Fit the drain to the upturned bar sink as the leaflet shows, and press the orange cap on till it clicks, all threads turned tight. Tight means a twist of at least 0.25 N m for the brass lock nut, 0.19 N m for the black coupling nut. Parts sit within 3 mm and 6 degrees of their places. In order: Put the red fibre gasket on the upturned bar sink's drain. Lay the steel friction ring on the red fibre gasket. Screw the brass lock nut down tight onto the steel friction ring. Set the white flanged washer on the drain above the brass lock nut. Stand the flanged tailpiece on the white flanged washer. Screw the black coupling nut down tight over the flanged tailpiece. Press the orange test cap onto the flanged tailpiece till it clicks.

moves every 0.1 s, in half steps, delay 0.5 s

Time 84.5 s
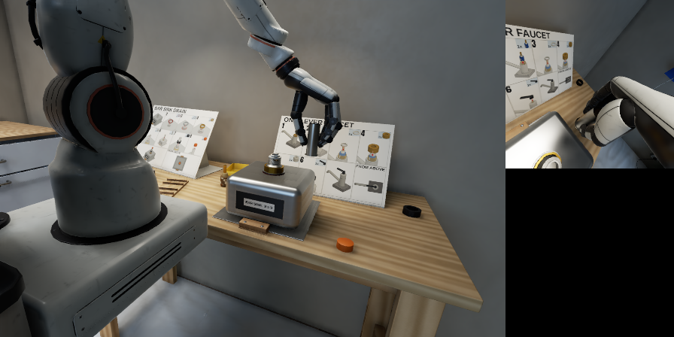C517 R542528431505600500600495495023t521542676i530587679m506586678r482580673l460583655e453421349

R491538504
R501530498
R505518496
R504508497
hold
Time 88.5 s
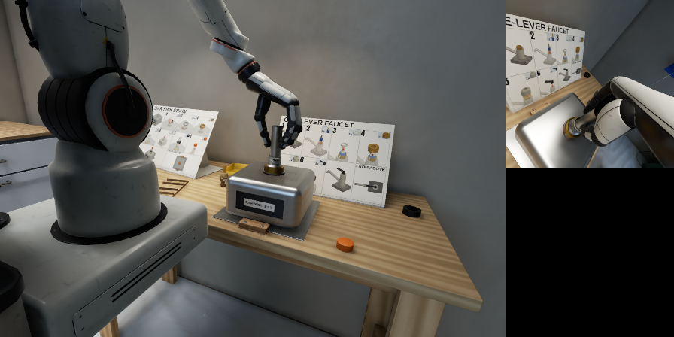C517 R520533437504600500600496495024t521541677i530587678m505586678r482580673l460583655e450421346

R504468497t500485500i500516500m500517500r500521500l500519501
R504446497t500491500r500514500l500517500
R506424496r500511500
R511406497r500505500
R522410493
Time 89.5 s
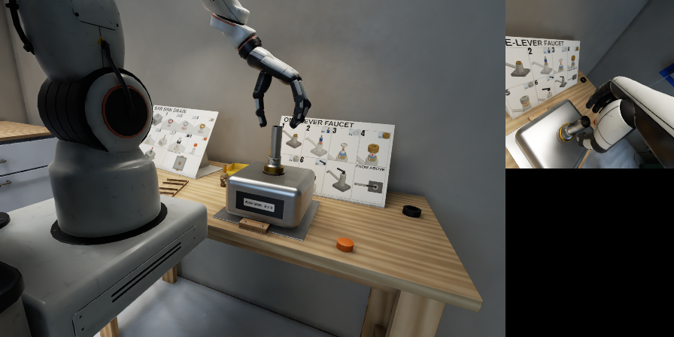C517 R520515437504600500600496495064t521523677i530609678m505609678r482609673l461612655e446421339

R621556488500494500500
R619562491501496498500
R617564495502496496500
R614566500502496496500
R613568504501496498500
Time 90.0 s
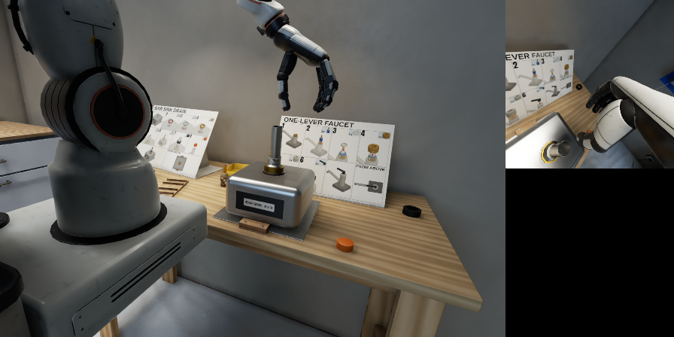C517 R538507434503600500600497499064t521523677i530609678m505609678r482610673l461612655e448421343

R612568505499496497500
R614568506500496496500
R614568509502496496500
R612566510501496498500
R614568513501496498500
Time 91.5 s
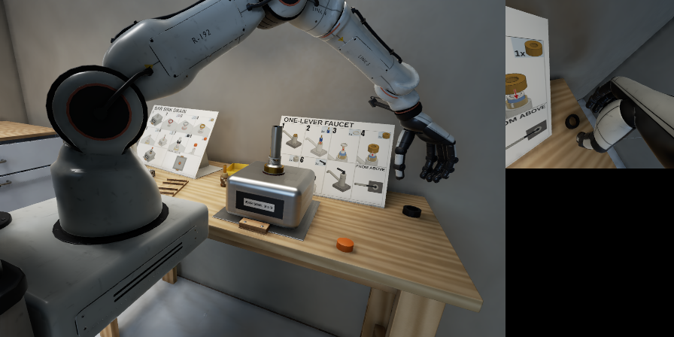C517 R629554438500600499599500513064t521523677i530609678m505609678r482610673l461612655e514460378

hold
R503512499
R503524499
R503542499
R501558498
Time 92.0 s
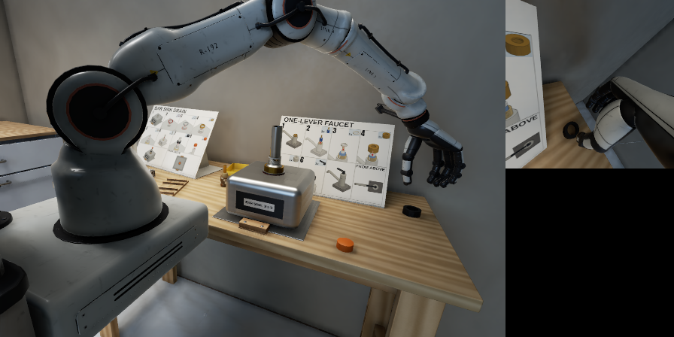C517 R635557440502600500599498513064t521523677i530609678m505609678r482610673l461612655e518466379

R501572498
R501578498
R503568499
R503554499
R503536499
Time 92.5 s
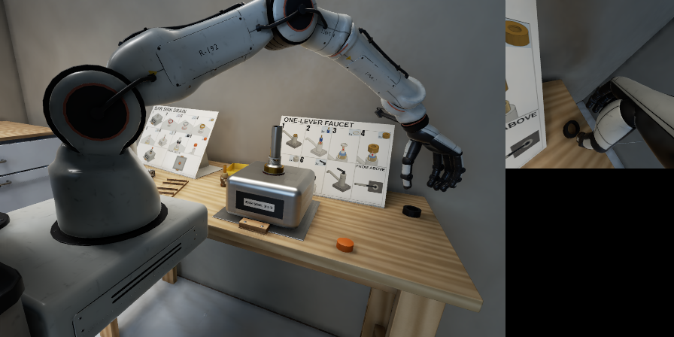C517 R635562439503600500599497512064t521523677i530609678m505609678r482610673l461612655e519468379

R501524498
R503512499
R504506497
Rt501501500
hold
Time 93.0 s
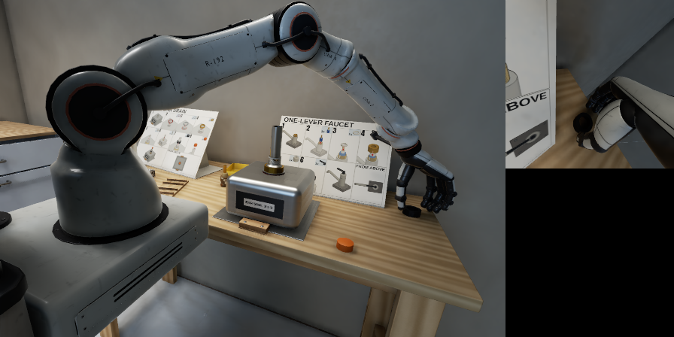C517 R635580439503600500599497513064t521523677i530609678m505609678r482610673l461612655e522475381

Rt500504500i500496500m500497500r500497500l500497500
Rt500505500i500494500m500495500r500495500l500495500
Rt500505500i500494500m500495500r500495500l500495500
Rt500505500i500494500m500495500r500495500l500495500
Rt500505500i500494500m500495500r500495500l500495500
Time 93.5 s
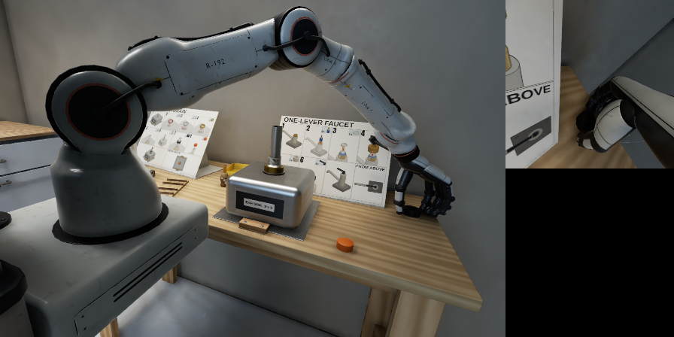C517 R634582439503600500599497513064t521524677i530609678m505609678r482610673l461612655e522477382

Rt500505500i500494500m500495500r500495500l501495500
Rt500505500i500493500m500495500r500495500l501495500
Rt500501500i500498500m500495500r500495500l500495500
Rm500495500r500495500l500495500
Rm500495500r500495500l500495500
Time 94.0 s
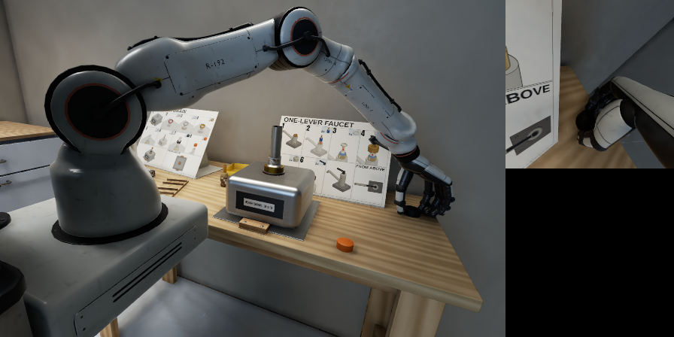C517 R634582439503600500599497512053t521528677i530601678m505603678r482604673l460606655e522477381

Rm500499500r500495500l500495500
Rt501512498i499492498m500499499r500495500l500495500
Rt501522496i499488497m501496498
Rt502529493i499484496m501494497
Rm500493498
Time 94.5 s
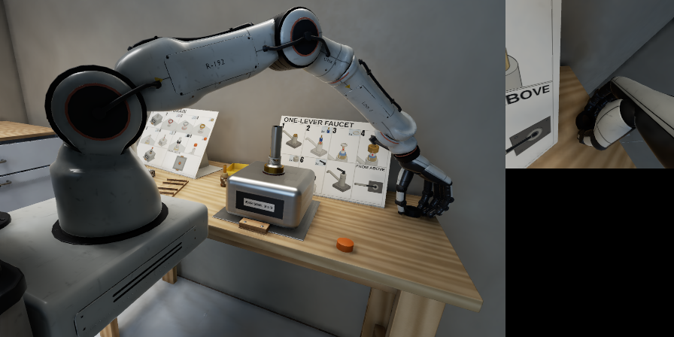C517 R634582439503600500599497512046t521529677i530597679m505595678r482595673l461598655e522477381

R504494500i499483496m500492498r500499500l500499500
R503480499
R501458498m501491497
R495438497
R474418498
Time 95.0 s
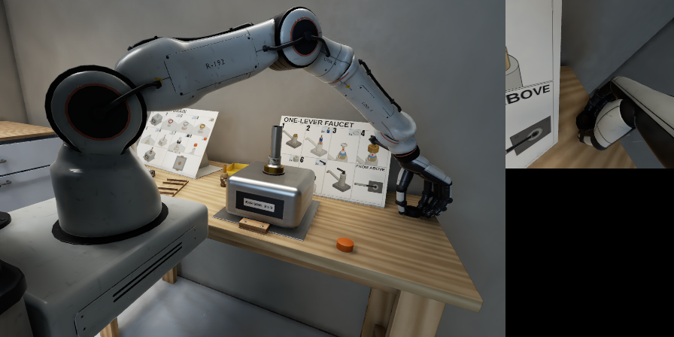C517 R634582439503600500599497512042t521532677i530596678m506594678r482589673l461591655e522477382

R447410498499502502500
R428408497499504502500
R415410495
R408416496498502504500
R404420494497504505500
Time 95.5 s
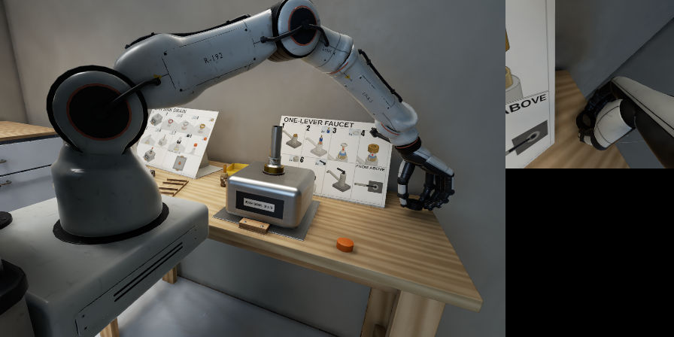C517 R634574439503600501599497512042t521532676i530597679m506594678r482588673l461591655e520471381

R402426495499504506500
R400428494500504504500
R396432496498504504500
R395432494497504505500
R394436493497504505500
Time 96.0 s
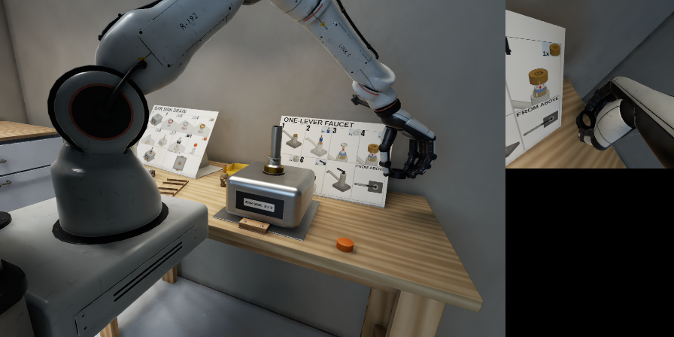C517 R613549439505600501599495510042t521532676i530596679m506594678r482588673l461591655e502446376

R391438494499506506500
R388440495
R389442493497504505500
R385446493497504505500
R385452493498504504500
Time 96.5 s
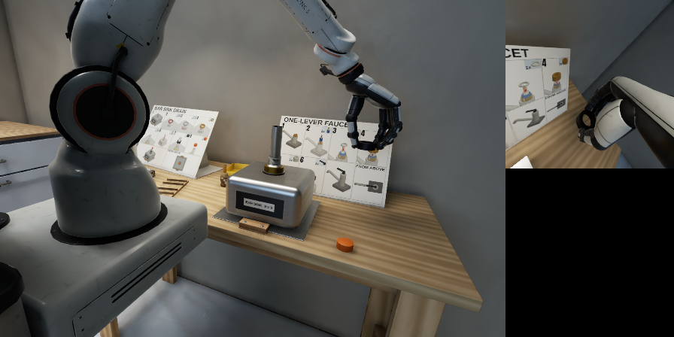C517 R584528438505600501600495505042t521532676i530596679m506594678r482588673l461590655e478429366

R386460494500506504500
R388468495499506506500
R402488495
R420506493497502505500
R449528494
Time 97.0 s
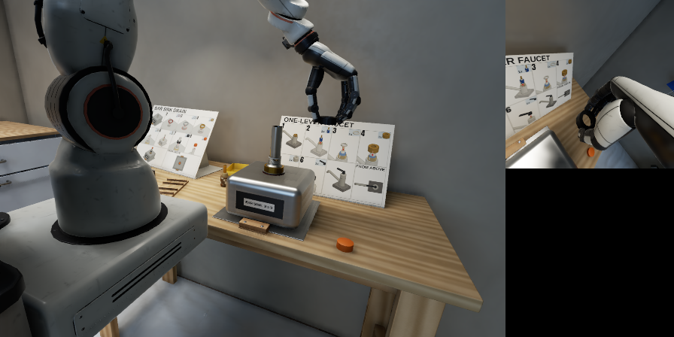C517 R552512438504600500600496500042t521532676i530596679m506594678r482588673l461590655e456421352

R475542496
R493542496
R499532497
R504516497
R504506497
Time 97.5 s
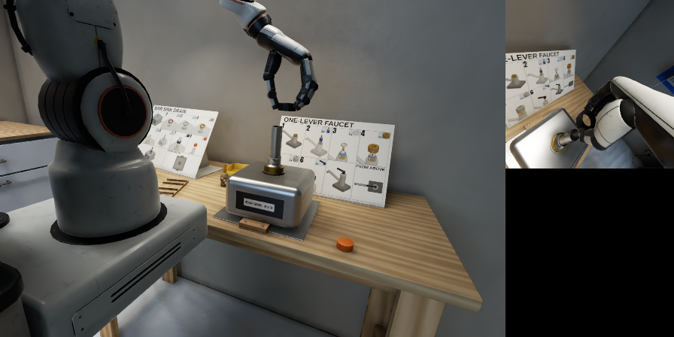C517 R523506437504600500600496496042t521532676i530596679m506594678r482588673l461590655e446421338

hold
hold
R505504496
R504506493504500502500
R502510492508500502500
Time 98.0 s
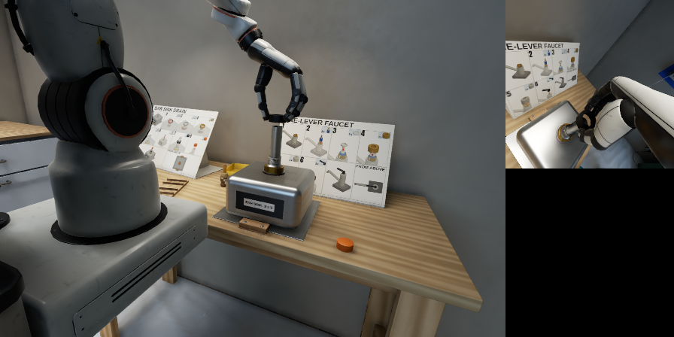C517 R519514437503600500600497496042t521532676i530596679m506594678r482588673l461590655e446421339

R503512490509500500500
R505514491509500500500
R505514494512500499500
R505512496513500500500
R504510497513500500500
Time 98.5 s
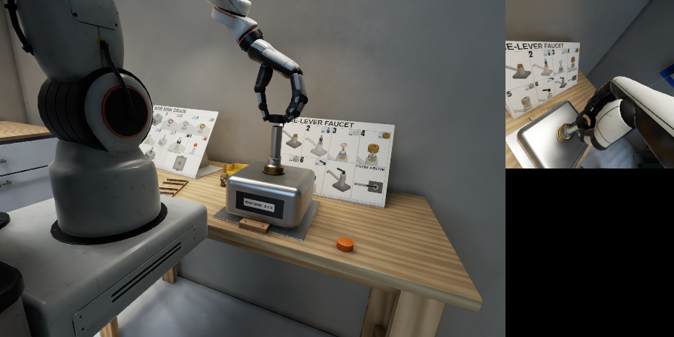C517 R519514437502600501600498496042t521532676i530596679m506594678r482588673l461590655e446421338

R504510500513500500500
R504510502513500502500t503525494m500490496
R504510502508500502500
R504510500504500500500
R505512498
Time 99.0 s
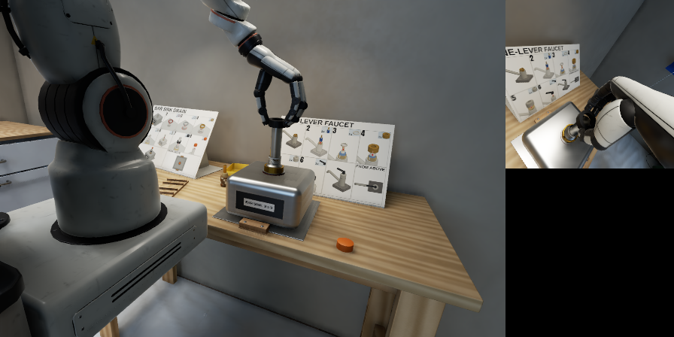C517 R519517437503599511600497495042t521532676i530596679m506594678r482588673l461590655e444421334

R504510497
R504510497495500502500
R504510497490500502500
R504510497484500501500
R505510496479500501500
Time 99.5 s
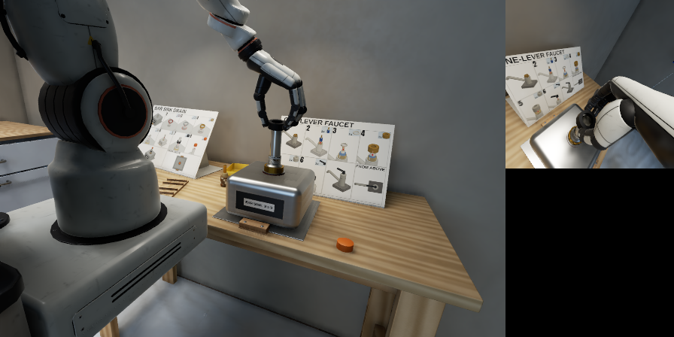C517 R519519439504598520600497495042t522532677i530596679m505594678r482588673l461590655e442421332

R503510495479500503500
R503510495483500503500
R504510493488500501500
R504510493493500501500
Rt501525494i500482495m501491497
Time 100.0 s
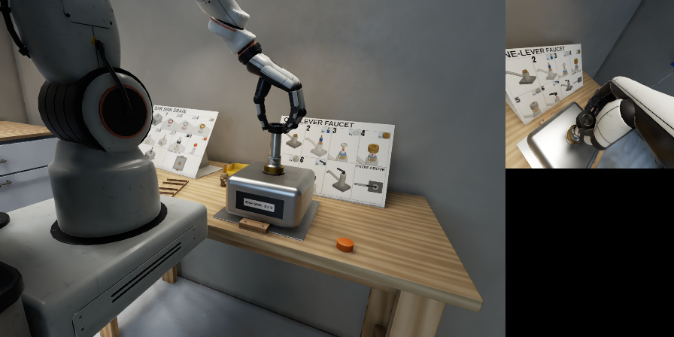C517 R519521438504599514600497495042t522532677i530596679m505594678r482588673l461590655e445421336

hold
hold
R505508496
R505520496
R505536496
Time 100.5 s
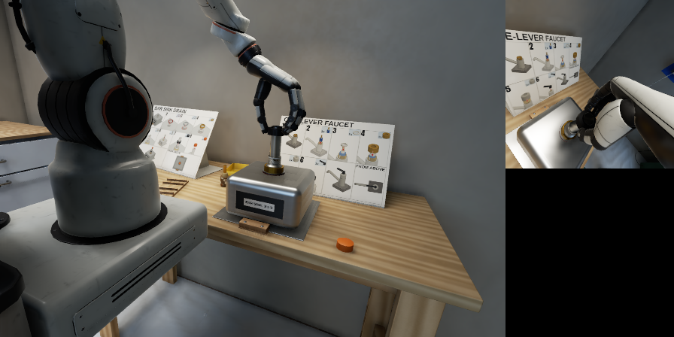C517 R519523437503600500600497495042t522532677i530596679m505594678r482588673l461590655e448421342

R505550496
R502556496
R502554496
R503540495
R505524496
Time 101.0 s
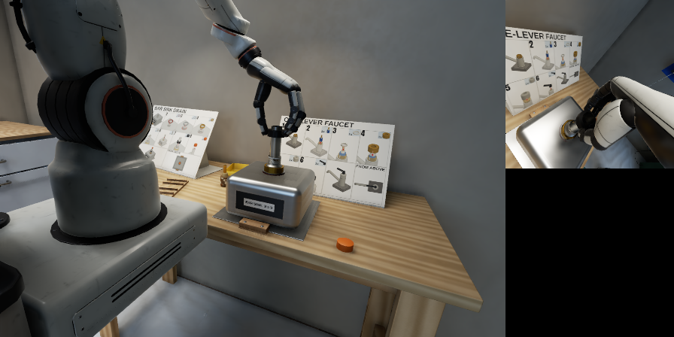C517 R519525437503600500600497495042t521532677i531596679m506594678r482588673l461590655e448421343

hold
R504504497
hold
hold
hold
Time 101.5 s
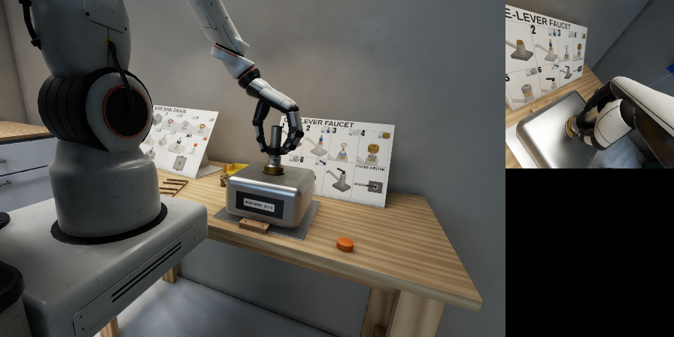C517 R519538437503600499600497495042t521532677i531596679m506594678r482588673l461590655e451421348

hold
hold
R504502497t503525494
hold
hold
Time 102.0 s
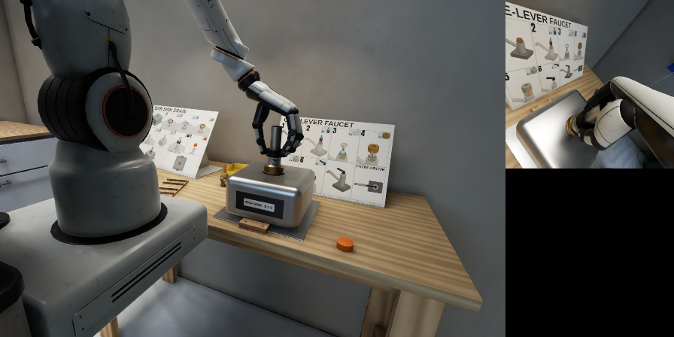C517 R519539437503600500600497495042t521532677i531596679m506594678r482588673l461590655e452421349

hold
R504506497
R504510497
R505510496
R503510495
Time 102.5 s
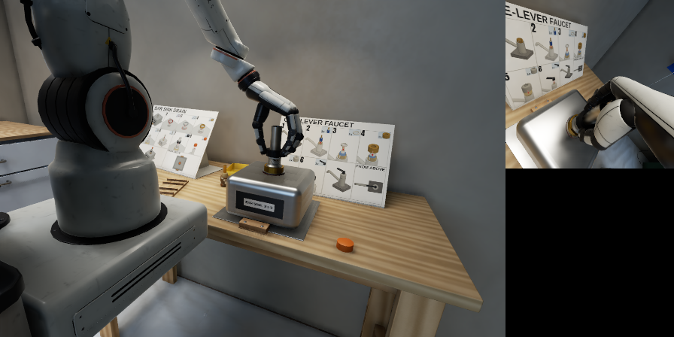C517 R519539437503600500600497495042t521532677i531596679m506594678r482588673l461590655e452421349

R502510496
R502510496
R500498496
R502498496
hold
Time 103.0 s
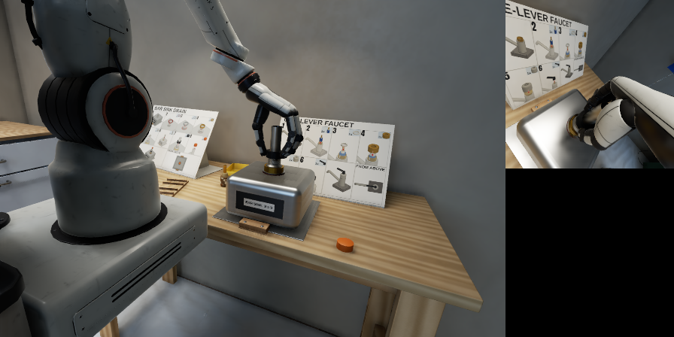C517 R519540437503600500600497495042t521532677i531596679m506594678r482588673l461590655e452421350

hold
hold
hold
Rt502518497i499487497m500493498
R504500500t501505499i500496499m500498499
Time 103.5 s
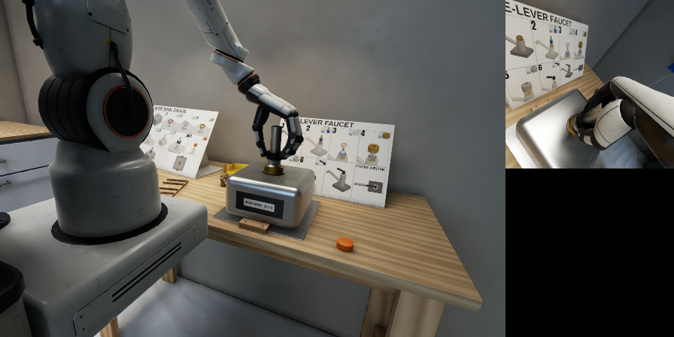C517 R519541437503600500600497495042t522532677i531596679m506594678r482588673l461590655e452421350

R509502509t500499500i500501500m500501500r500501500l500501500
R511504522t500499500i500501500m500502500r500502500l500502500
R497504550t501499500i500503500m500502500r500503500l500503500
R479504563t501499500i500503500m500501500r500503500l500503500
R475504510t500495500i500508500m500507500r500506499l500508500
R478504442t500494500i499509500m500510500r501506498l500515500
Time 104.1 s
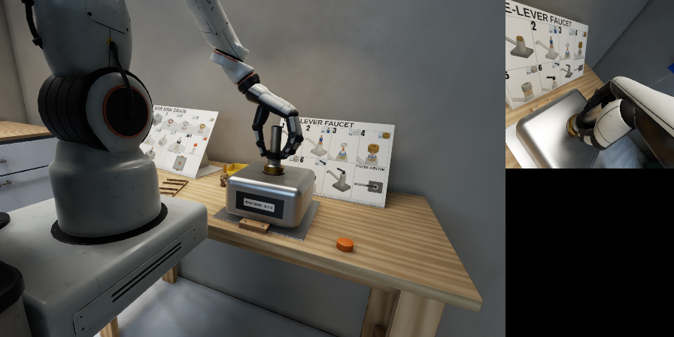C517 R519540437503600500600497495043t522531677i531596679m505594678r482588673l461590655e452421350

R484504400t500497500r501506497l500515500
R495504401i499502499m500498498r501505498
R536504442t500501500m500496498r500501500
R572504499i499492499m500499500
R563506552i500498500
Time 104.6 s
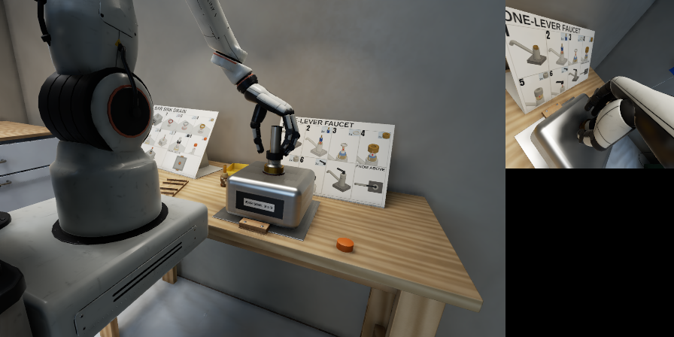C517 R518541446503600499600497496052t522528677i531601679m505600678r481606675l461596655e454422356

R523506583i500500501r500499500
R475502588t508509500i500501500
R448504561t508516500
R453502496t502505500
R476500434t500501500
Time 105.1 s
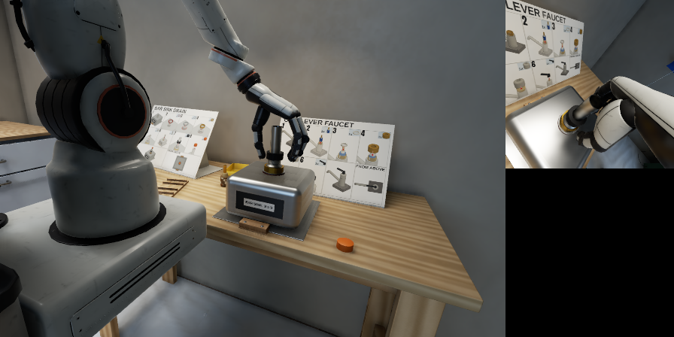C517 R522540431503600501600497496061t522525677i530607678m505608677r482609673l461611655e450421346

R490502401t499498500
R501504402m500493499
R536506442i499493500m500494499
R572504496i499492500m500499500
R561504551i500499500
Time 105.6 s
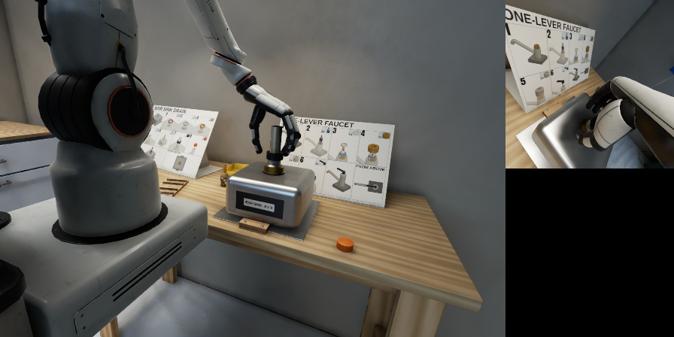C517 R517541446503600499600497495058t523528677i530607678m505607678r482611673l461611655e454422357

R524506584m500501500
R478502587t508509500
R449504564t508515500
R454502494t502504500
R476500434t499500500
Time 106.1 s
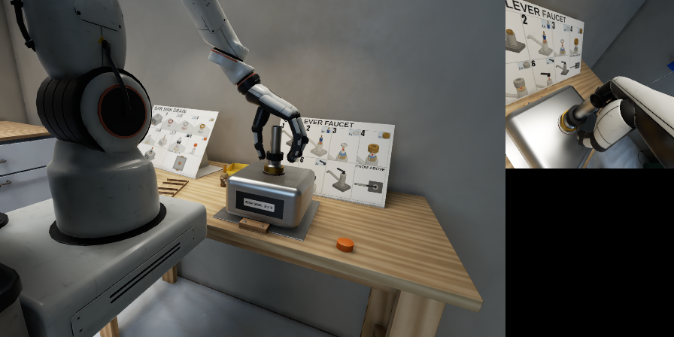C517 R522541431503600501600497496059t522526677i530606678m506606678r482608673l461611655e450421346

R492502402
R501504402t499499500r500497500
R536504442t500499500m500494499r500499500
R572504496i499493499m500499500
R562506550i500499500r500501500
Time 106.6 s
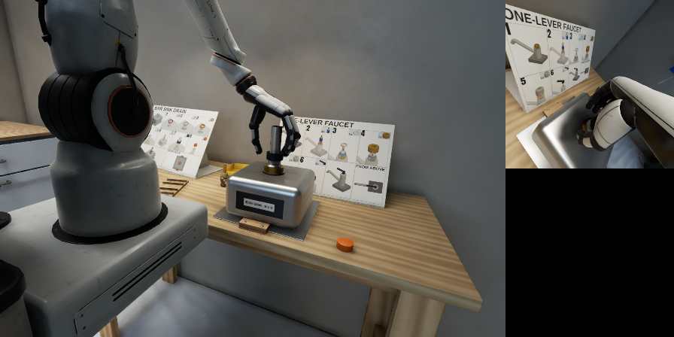C517 R516541446503600499600497495058t523527677i530607678m506607678r482612673l461611655e454422357

R523506582
R478502587t508508500
R451504565t509515500
R454502497t502505500
R476500434t499500500
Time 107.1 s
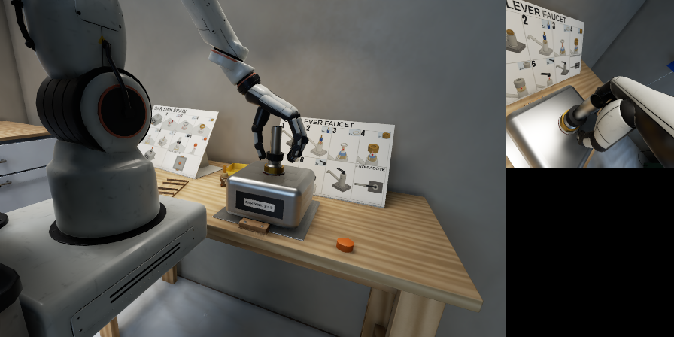C517 R522541431503600501600497496059t521526677i530607678m506606678r482607673l461611655e451421347

R490502401r500496499
R501504402
R538504443m500494498r500499500
R572504496i499492499m500499499
R561506551i500498500
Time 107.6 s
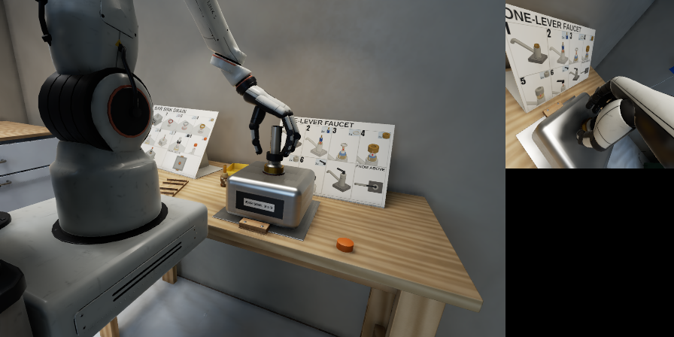C517 R516542446503600499600497495058t523528677i530607678m506607678r482612673l461611655e454422357

R524506584i500501500m500501501
R479502590t508508500i500501500
R450504562t509514500
R454502494t502504500
R476500432t499500500
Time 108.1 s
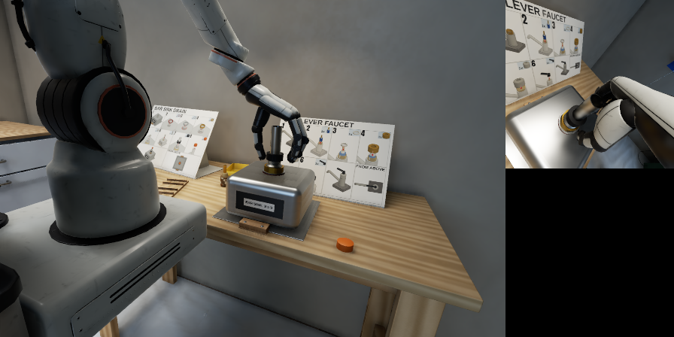C517 R522541431503600500600497496059t521526677i530607678m506606677r482608672l461611655e451421347

R492502402
R501504402t499499500
R536506442m500494498
R572504496i499493499m500499499
R563504552i500499500
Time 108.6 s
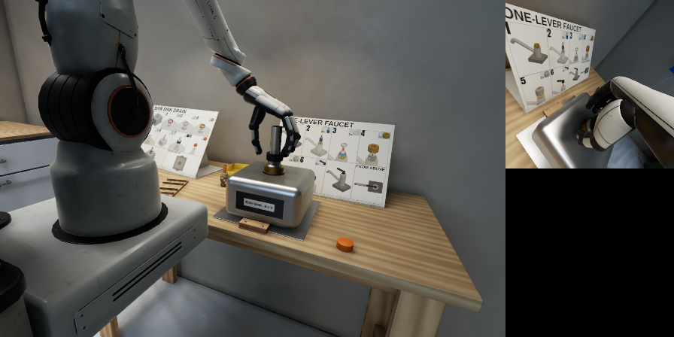C517 R516542446503600499600497495059t523527677i530607678m506607678r482611673l461611655e454422357

R523506583
R478502587t508508500
R450504562t509515500
R455502495t502504500
R476500434
